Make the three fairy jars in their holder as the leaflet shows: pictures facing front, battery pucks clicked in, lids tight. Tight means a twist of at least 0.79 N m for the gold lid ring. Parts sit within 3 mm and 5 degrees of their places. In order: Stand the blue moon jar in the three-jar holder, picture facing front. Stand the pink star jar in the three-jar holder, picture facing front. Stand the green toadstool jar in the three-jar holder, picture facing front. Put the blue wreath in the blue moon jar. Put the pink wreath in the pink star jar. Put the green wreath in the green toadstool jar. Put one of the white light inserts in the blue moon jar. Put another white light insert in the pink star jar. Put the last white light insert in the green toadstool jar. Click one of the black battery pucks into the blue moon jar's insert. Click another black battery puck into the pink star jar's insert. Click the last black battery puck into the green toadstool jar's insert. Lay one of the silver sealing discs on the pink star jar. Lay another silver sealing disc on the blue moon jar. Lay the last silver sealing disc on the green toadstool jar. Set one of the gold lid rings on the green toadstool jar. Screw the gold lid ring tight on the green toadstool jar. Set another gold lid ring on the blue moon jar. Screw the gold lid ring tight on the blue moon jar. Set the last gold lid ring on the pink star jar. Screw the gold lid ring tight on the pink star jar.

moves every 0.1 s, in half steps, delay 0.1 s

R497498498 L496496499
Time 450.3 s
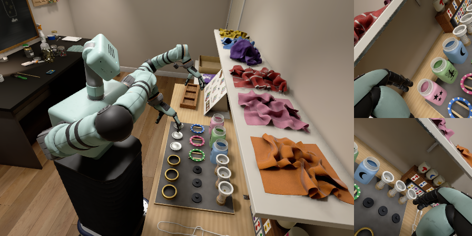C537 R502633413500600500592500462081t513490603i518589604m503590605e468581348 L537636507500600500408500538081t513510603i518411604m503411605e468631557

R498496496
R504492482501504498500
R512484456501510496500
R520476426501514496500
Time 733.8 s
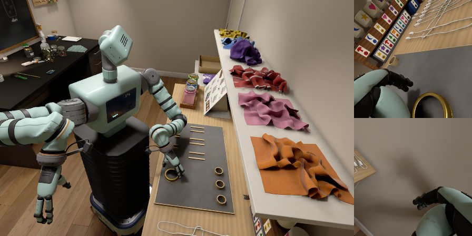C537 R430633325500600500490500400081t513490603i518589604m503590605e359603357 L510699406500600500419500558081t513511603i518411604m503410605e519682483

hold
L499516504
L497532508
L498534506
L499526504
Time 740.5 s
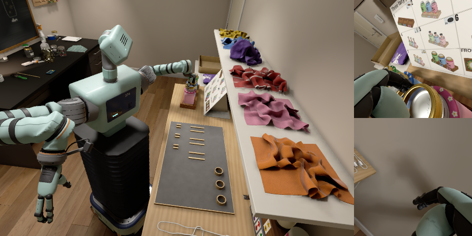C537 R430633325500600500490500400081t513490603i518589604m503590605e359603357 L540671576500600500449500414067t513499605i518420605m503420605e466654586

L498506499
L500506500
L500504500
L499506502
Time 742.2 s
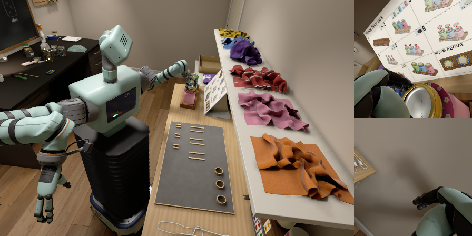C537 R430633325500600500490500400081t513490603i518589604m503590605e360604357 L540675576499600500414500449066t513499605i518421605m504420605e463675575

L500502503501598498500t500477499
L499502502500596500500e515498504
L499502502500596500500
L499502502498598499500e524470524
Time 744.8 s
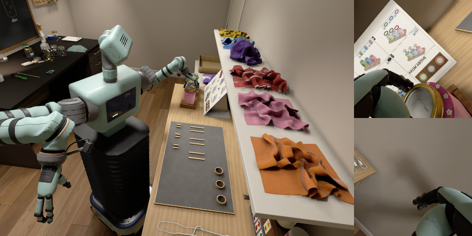C537 R430633325500600500490500400081t513490603i518589604m503590605e359603357 L540675576500600500400500497081t513508604i518413605m504413605e460675575

L502498501500404500500e508460529
L500496500498408499500
L502498501500424497500
L502498501501442498500e525434533
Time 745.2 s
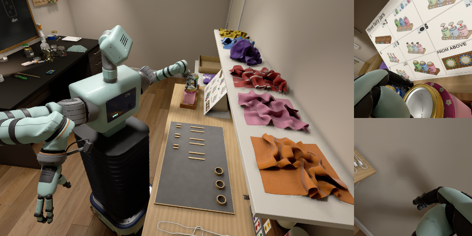C537 R430633325500600500490500400081t513490603i518589604m503590605e360604357 L541675576499600500426500432081t513509604i518413605m504413605e461665581

L500498500500468500500
hold
L499496502498498499500
hold
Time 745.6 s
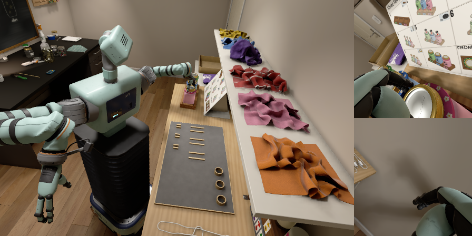C537 R430633325500600500490500400081t513490603i518589604m503590605e360604357 L541676576500600501447500415081t513509604i518413605m504413605e464656586

Lt500494501i500503501m500503500
Lt500489501i500508501m500508500
Lt500486500i500511500m500512500
Lt500498500i500510499m500512500
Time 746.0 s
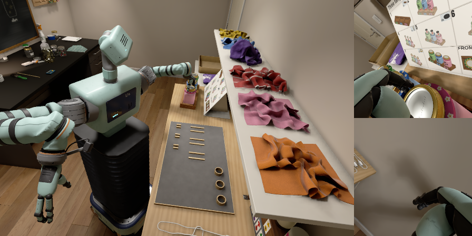C537 R430633325500600500490500400081t513490603i518589604m503590605e360604357 L541675576500600500448500415076t513504604i518416606m504415605e464656585

L500498500t500497501i500499500m500499500
Lt500488501i500503502m500501500
Lt500476500i500508502m500502500
Lt501476500i499513502m500505500
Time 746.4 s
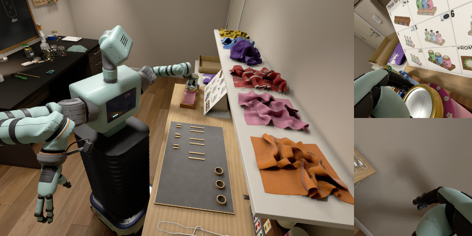C537 R430633325500600500490500400081t513490603i518589604m503590605e360604357 L541675576500600500448500415069t513502605i518419606m503420605e464656586

L499498502500504500500t501477499i499515501m500508500
L500498500500522500500m500509500
L500498500500544500500
L498498499499570502500e477578459
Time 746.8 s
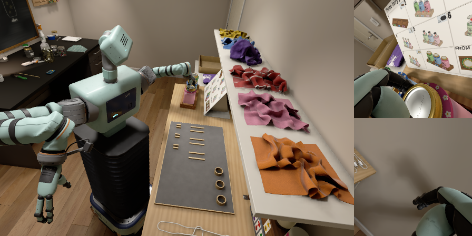C537 R430633325500600500490500400081t513490603i518589604m503590605e360604357 L541675576500600500441500419066t513499605i518420606m503420605e463659584

L498498499499588502500
L497500500500594500500e487554464
L497500500501596498500
L498500499500596500500e509512492
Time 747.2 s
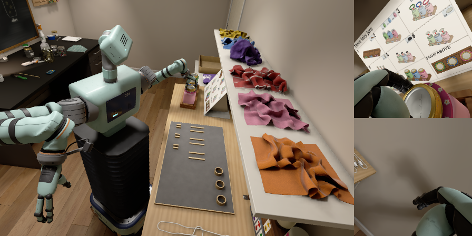C537 R430633325500600500490500400081t513490603i518589604m503590605e360604357 L541676576500600499406500467066t514499605i517420606m503420605e459674576

L499500502502596501500
L499500502502596501500e524482514
L497500500500596500500t499477499m501508500
L498498499500596500500e536462526
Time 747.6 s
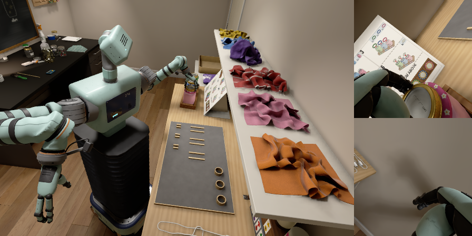C537 R430633325500600500490500400081t513490603i518589604m503590605e359603357 L540676576500600500408500539066t514499605i517420606m503420605e462673576

L500498500500592500500
L500498500500576500500
L498498499502558501500
L498498499503532500500
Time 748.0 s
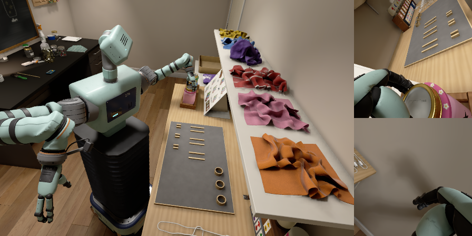C537 R430633325500600500490500400081t513490603i518589604m503590605e359603357 L540676576500600499452501588066t513499605i517420606m503421605e470664582

Le507498501
L498498499500500500500
hold
Lt499483500i500510501m501506500
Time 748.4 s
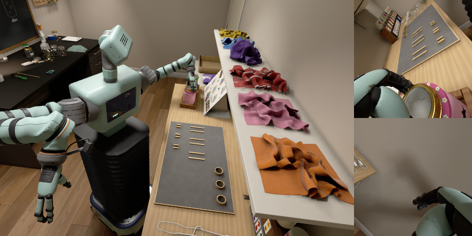C537 R430633325500600500490500400081t513490603i518589604m503590605e359603357 L540676576500600500465500594066t513499605i517420606m503421605e472662583

L498496499t500494500i500503500m500502500
L498494499t500501500i500499500m500499500
Lt500501500i500499500m500499500
L498492499500498500500t500501500i500498500m500498500
L498492499500478500500t500502500i500498500m500497500
L500496500500454500500t500506499i500496499m500494500e483530486
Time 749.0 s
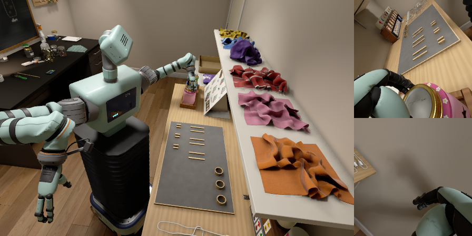C537 R430633325500600500490500400081t513490603i518589604m503590605e359603357 L540675576500600500464500593071t513502604i518418606m503419605e471661583

L500498500500432500500t500507499i500495499
L500498500500414500500t500505500i500497500e465548473
L500498500500406500500
L500498500500406500500m501499500e466536476
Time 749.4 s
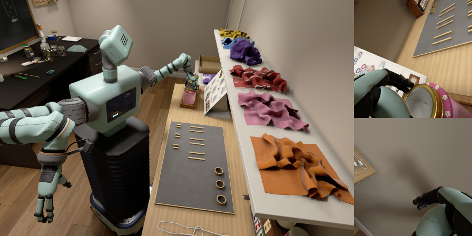C537 R430633325500600500490500400081t513490603i518589604m503590605e359603357 L540675576500600500424500565081t513509604i518413605m503413605e465670579

L499498502500406500500
L500500500500406500500i500499500e477510490
L500500500500406500500e487498500
L500498500500406500500e496480515
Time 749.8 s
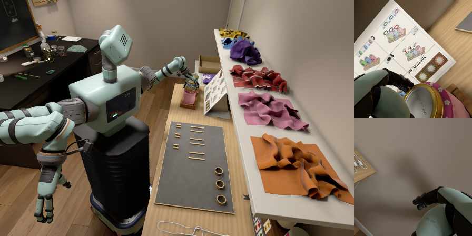C537 R430633325500600500490500400081t513490603i518589604m503590605e359603357 L540676576499600500400499498081t513508604i518413605m504413605e459674575

L502498501500406500500
L502498501501408498500e520438539
L502498501501422498500
L502498501498442499500
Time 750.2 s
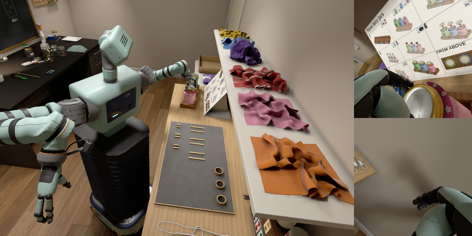C537 R430633325500600500490500400081t513490603i518589604m503590605e360604357 L541676576499600500426500433081t513508604i518413605m504413605e460665581

L500498500498468499500
hold
hold
hold
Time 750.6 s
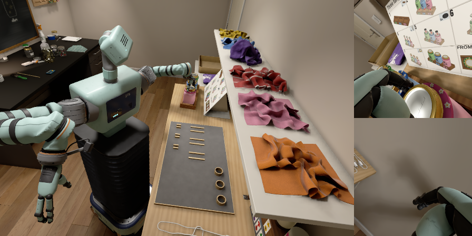C537 R430633325500600500490500400081t513490603i518589604m503590605e360604357 L541676576500600500447500415081t513508604i518413605m504413605e464656586

Lt500492501i500505501m500505500
Lt500487501i500511501m500511500
Lt500487500i500511500m500511500
Lt499502500i500510500m500511500
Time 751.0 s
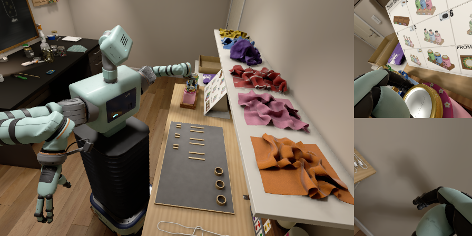C537 R430633325500600500490500400081t513490603i518589604m503590605e360604357 L541676576500600500447500415070t513502605i518420606m504420606e464656586

Lt499496501i500499500m500499500
Lt500486502i500504502m500501500
Lt501475500i499508501m500503499
Lt501474500i499512501m500506500
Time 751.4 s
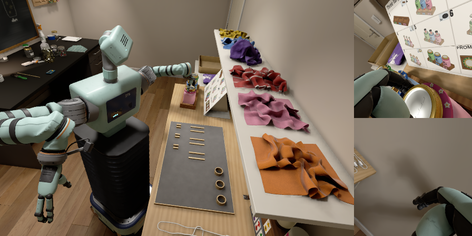C537 R430633325500600500490500400081t513490603i518589604m503590605e360604357 L541676576500600500447500415068t513502605i518421606m504421606e464656586

L499498502500512500500t500477500e496524489
L500498503500536500500t500479500i500514501m500508500
L500498500500562500500
L498498499500586500500e476574456
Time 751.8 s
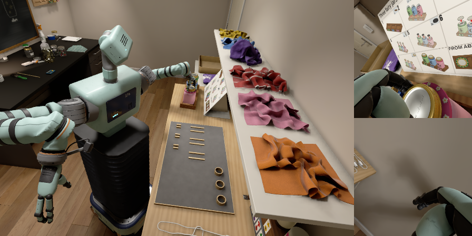C537 R430633325500600500490500400081t513490603i518589604m503590605e360603357 L541676576500600500432500427066t514500605i518421606m503421606e462662583

L497498500500598500500
L497498500500602500500e495538473
L499498502501604498500
L499498502501604498500e518498504
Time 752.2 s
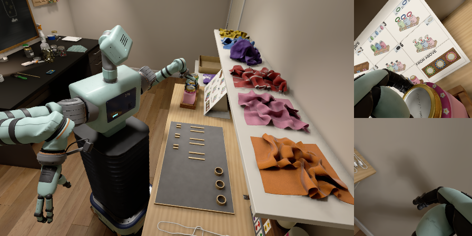C537 R430633325500600500490500400081t513490603i518589604m503590605e360604357 L540676576500600499400499492066t514500605i518421606m503421606e458674575

L498498499503592500500
L500498500502574501500e523480516
L500498500500548500500
L500496500500522500500
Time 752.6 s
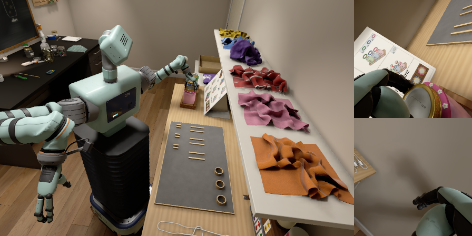C537 R430633325500600500490500400081t513490603i518589604m503590605e359603357 L540676576500600500415500552066t514500605i518421606m503421606e463672577

hold
hold
hold
Lt498479500
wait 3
L498498499500508500500t500465496i499522500m501512499
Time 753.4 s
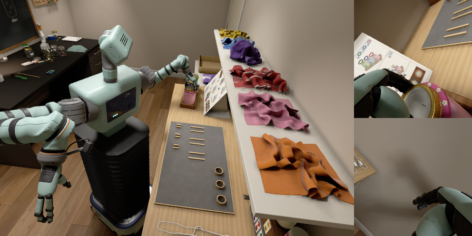C537 R430633325500600500490500400081t513490603i518589604m503590605e359603357 L540676576500600500418500557066t514500605i518421606m503421606e464671578

L498500499500518500500t501453490i499531497m501516498
L500500500500520500500t502452490m501517498
L500500500500518500500t502452489i499532496
L501500498500518500500t500453489m501517498
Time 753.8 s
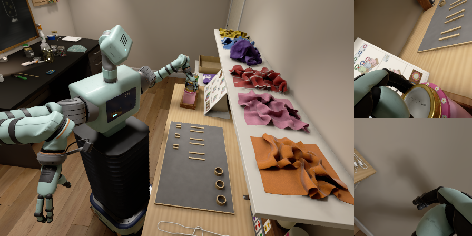C537 R430633325500600500490500400081t513490603i518589604m503590605e359603357 L540676576500600500423500564065t515499605i518422606m503421605e464670579

L501500498500518500500
L500500497500518500500
L498500499500516500500t496453489m503517498
L498500499500512500500
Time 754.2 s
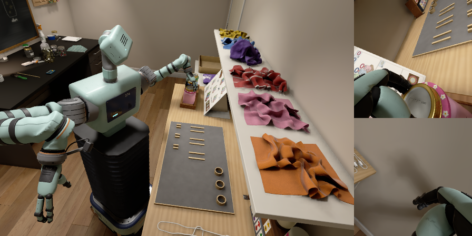C537 R430633325500600500490500400081t513490603i518589604m503590605e359603357 L540677576500600500431500573064t518499605i516421606m502422605e466668580

L500500497500510500500t493453489
L500498500500498500500
Lt491453489
L498498499
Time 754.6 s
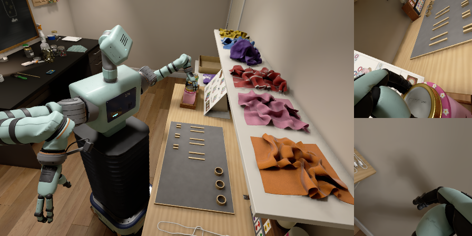C537 R430633325500600500490500400081t513490603i518589604m503590605e359603357 L540677576500600500433500574064t518498605i516421606m502422605e466667580

hold
hold
L500500500500506500500t491453489m503517498
L498500499500508500500
L498502499500510500500
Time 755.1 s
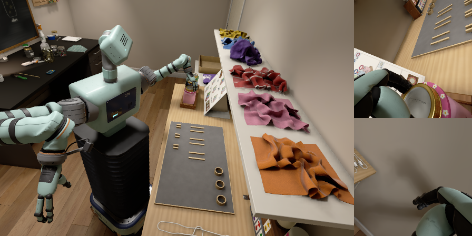C537 R430633325500600500490500400081t513490603i518589604m503590605e359603357 L540677576500600500432500574064t517499605i516421606m502422605e466667580

L500502500500512500500t490453489i501532497
L500502500500514500500
L500502500499514502500
L500502500499514502500t488453488
